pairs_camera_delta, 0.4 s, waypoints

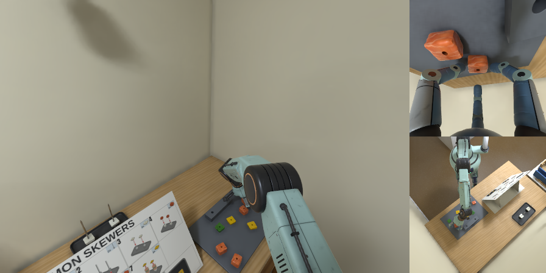R 213 298 925, 43 64 63, -2 -69 72, 52, tips 0 -34 147, 29 17 147, -29 17 147. Base. Camera 738, 0 -88 -47

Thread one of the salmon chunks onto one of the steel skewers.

position x=+0 y=+0 z=+0 grip=-11 thumb thumb_x=+0 thumb_y=+7 thumb_z=+0 index index_x=-5 index_y=-3 index_z=+0 middle middle_x=+5 middle_y=-3 middle_z=+0
